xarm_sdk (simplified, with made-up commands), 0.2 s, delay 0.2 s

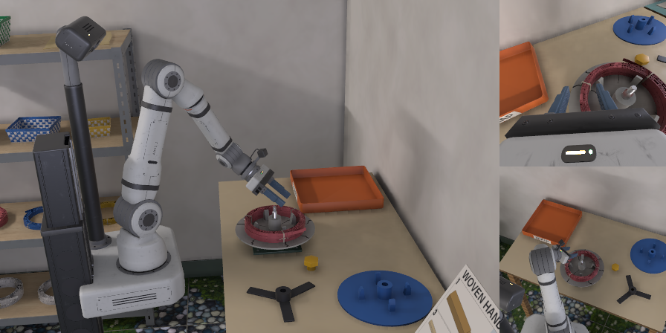R 522 70 112, 68 -42 -60, -53 -85 0, 51. Base. Camera 45 -1660 1002, 19 90 -40, 97 -23 -4
arm.set_servo_cartesian([522.2, 69.9, 111.9, -179.8, -53.0, -32.2])
arm.set_gripper_position(397)
base.move(0.0, 0.0, 0.0)

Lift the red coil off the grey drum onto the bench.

arm.set_servo_cartesian([522.4, 69.6, 77.8, -179.8, -53.0, -32.2])
arm.set_gripper_position(319)
